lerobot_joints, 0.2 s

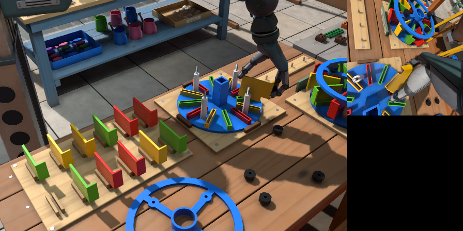R joints 39 70 52 43 -9, 594 -417 105, -34 16 -93, 79 -48 -38, 88, tips 15 -6 124, 21 99 126, 4 96 126. Torso joints 724. Base. Camera 128 -1149 680, 22 74 -64, 96 -29 0
{"j1.pos": 38.8, "j2.pos": 70.1, "j3.pos": 52.3, "j4.pos": 42.6, "j5.pos": -9.0, "grip.pos": 92, "thumb_x.pos": 15.0, "thumb_y.pos": -6.1, "thumb_z.pos": 124.1, "index_x.pos": 21.4, "index_y.pos": 98.6, "index_z.pos": 126.4, "middle_x.pos": 4.0, "middle_y.pos": 95.9, "middle_z.pos": 125.5, "t1.pos": 723.9, "forward.pos": 0.0, "left.pos": 0.0, "turn_left.pos": 0.0}

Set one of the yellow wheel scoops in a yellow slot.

{"j1.pos": 38.9, "j2.pos": 71.2, "j3.pos": 52.0, "j4.pos": 41.6, "j5.pos": -9.0, "grip.pos": 77, "thumb_x.pos": 16.5, "thumb_y.pos": 17.8, "thumb_z.pos": 126.1, "index_x.pos": 21.0, "index_y.pos": 89.5, "index_z.pos": 127.4, "middle_x.pos": 3.9, "middle_y.pos": 95.0, "middle_z.pos": 125.5, "t1.pos": 723.9, "forward.pos": 0.0, "left.pos": 0.0, "turn_left.pos": 0.0}
